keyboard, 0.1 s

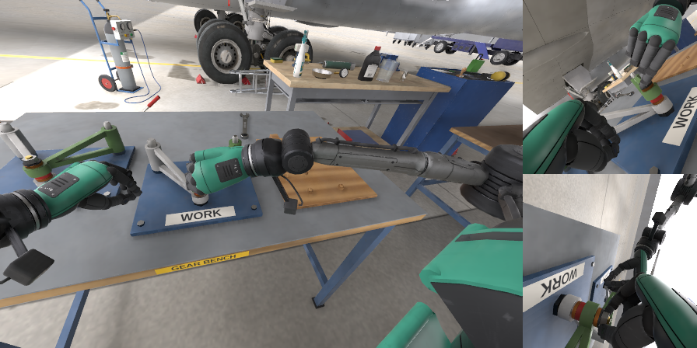R -107 287 318, -58 53 62, -73 0 -68, 6, tips 14 31 124, 16 58 124, 7 45 63, -10 43 56, -22 42 51. L -233 317 284, 22 80 55, -31 60 -74, 0, tips 15 -41 123, 21 -51 125, 4 -50 125, -12 -51 122, -27 -53 110. Base. Head -31 30. Camera 372, 7 64 77, 99 -11 0

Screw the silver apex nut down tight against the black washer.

R> e3 x6
